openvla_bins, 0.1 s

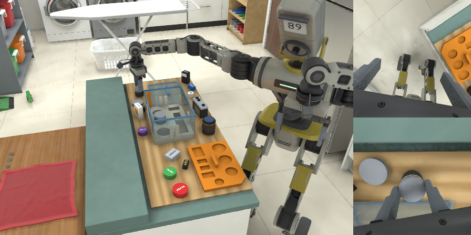R -197 -158 1669, 1 83 56, -43 -51 75, 45. L 363 51 957, 1 82 57, -83 -31 47, 110. Base. Camera 871, -2 -83 -56

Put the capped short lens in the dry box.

128 125 126 128 128 128 73 128 128 128 128 128 128 255 128 128 128
